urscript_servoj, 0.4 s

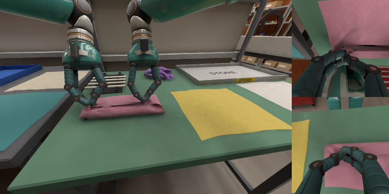R joints 91 25 -83 54 115 -100 -42, 451 -53 44, -51 -1 -86, 1 100 -2, 0, tips 0 1 143, 12 11 146, -12 12 145. L joints 88 33 -79 61 -68 102 -45, 449 109 47, -53 -1 -85, -1 -100 2, 0, tips 0 15 144, 12 2 144, -12 4 144. Torso joints 482. Base. Head -9 31. Camera 197 -13 200, 84 -13 -52, -15 -99 0
servoj([1.5954, 0.4295, -1.4493, 0.9356, 2.0059, -1.7495, -0.7353]) # right
rq_move(255) # right
set_thumb([0.000, 0.001, 0.143]) # right
set_index([0.012, 0.011, 0.146]) # right
set_middle([-0.012, 0.012, 0.145]) # right
servoj([1.5281, 0.5811, -1.3809, 1.0642, -1.1813, 1.7822, -0.7883]) # left
rq_move(255) # left
set_thumb([0.000, 0.015, 0.144]) # left
set_index([0.012, 0.002, 0.144]) # left
set_middle([-0.012, 0.004, 0.144]) # left
set_torso([0.482])
set_base([0.000, 0.000, 0.0000])
set_head([-0.1491, 0.5485])

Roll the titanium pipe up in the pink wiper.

servoj([1.5893, 0.2911, -1.4589, 0.6299, 2.0142, -1.8657, -0.8910]) # right
set_thumb([0.000, 0.016, 0.134]) # right
set_index([0.012, -0.005, 0.139]) # right
set_middle([-0.012, 0.001, 0.140]) # right
servoj([1.5282, 0.4749, -1.3955, 0.8313, -1.1652, 1.8710, -0.9028]) # left
set_thumb([0.000, -0.002, 0.136]) # left
set_index([0.012, 0.013, 0.138]) # left
set_middle([-0.012, 0.015, 0.138]) # left
set_base([0.000, 0.000, 0.0001])
